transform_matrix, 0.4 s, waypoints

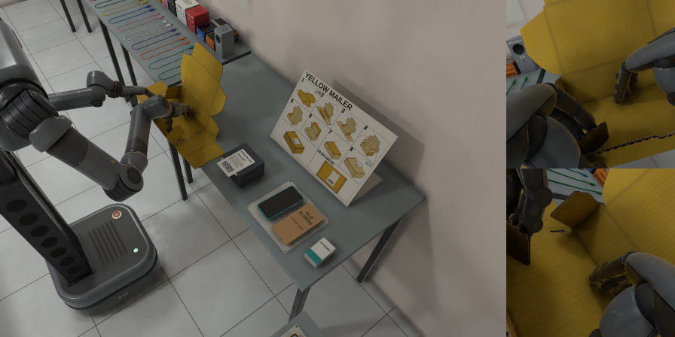R 514 -16 16, 3 1 -100, 86 51 3, 96, tips 17 -13 122, 29 107 123, 6 108 124, -18 108 120. L 439 87 47, 19 -39 -90, -98 -16 -14, 28, tips 16 -26 122, 26 -70 124, 6 -72 124, -15 -69 121. Base. Camera 138 -1083 1125, 35 50 -79, 83 -56 1
right matrix: -0.512 0.858 0.033 0.514 0.859 0.512 0.007 -0.016 -0.011 0.032 -0.999 0.016; gripper: 0.096; thumb: 0.017 -0.013 0.122; index: 0.029 0.107 0.123; middle: 0.006 0.108 0.124; ring: -0.018 0.108 0.120
left matrix: 0.086 -0.978 0.190 0.439 -0.908 -0.156 -0.388 0.087 0.409 -0.139 -0.902 0.047; gripper: 0.028; thumb: 0.016 -0.026 0.122; index: 0.026 -0.070 0.124; middle: 0.006 -0.072 0.124; ring: -0.015 -0.069 0.121
base: 0.000 0.000 0.000

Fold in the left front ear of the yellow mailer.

right matrix: -0.511 0.860 -0.001 0.513 0.860 0.511 -0.005 -0.017 -0.004 -0.004 -1.000 0.004; thumb: 0.018 -0.009 0.122; middle: 0.006 0.109 0.125; ring: -0.018 0.107 0.120
left matrix: 0.089 -0.978 0.187 0.443 -0.908 -0.157 -0.388 0.082 0.409 -0.135 -0.903 0.045; gripper: 0.011; thumb: 0.019 -0.038 0.120; index: 0.025 -0.063 0.123; middle: 0.006 -0.066 0.123; ring: -0.015 -0.066 0.121
